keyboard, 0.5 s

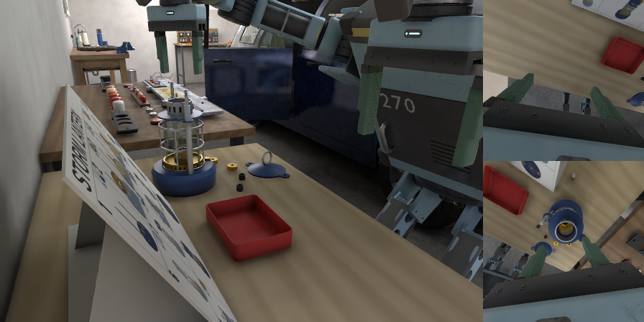R -129 78 748, 2 100 0, -94 1 35, 70. L 185 111 359, 0 100 0, -48 0 88, 110. Base. Camera 349, 0 36 93, 100 0 0

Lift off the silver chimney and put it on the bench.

R> a6 f6 s2
